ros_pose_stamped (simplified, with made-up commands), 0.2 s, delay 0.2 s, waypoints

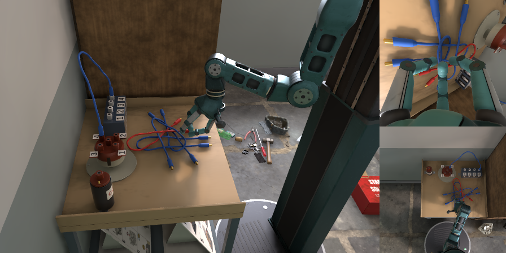R 403 -137 58, 59 -8 -80, 73 -37 57, 23, tips 0 -22 152, 20 12 152, 12 -7 130. Base. Camera 659 632 705, -26 -74 -62, -96 29 5
pose: {position: {x: 0.4034, y: -0.1372, z: 0.0584}, orientation: {x: 0.792, y: 0.524, z: 0.234, w: 0.208}}
gripper: {position: 0.0225}
thumb: {thumb_x: 0.0000, thumb_y: -0.0217, thumb_z: 0.1523}
index: {index_x: 0.0204, index_y: 0.0118, index_z: 0.1523}
middle: {middle_x: 0.0117, middle_y: -0.0067, middle_z: 0.1300}
base: {forward: 0.0000, left: 0.0000, turn_left: 0.000}

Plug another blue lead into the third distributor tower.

pose: {position: {x: 0.4082, y: -0.1386, z: 0.0484}, orientation: {x: 0.792, y: 0.524, z: 0.232, w: 0.209}}
thumb: {thumb_x: 0.0000, thumb_y: -0.0214, thumb_z: 0.1521}
index: {index_x: 0.0204, index_y: 0.0116, index_z: 0.1523}
middle: {middle_x: 0.0114, middle_y: -0.0067, middle_z: 0.1302}
base: {forward: 0.0000, left: 0.0000, turn_left: 0.001}
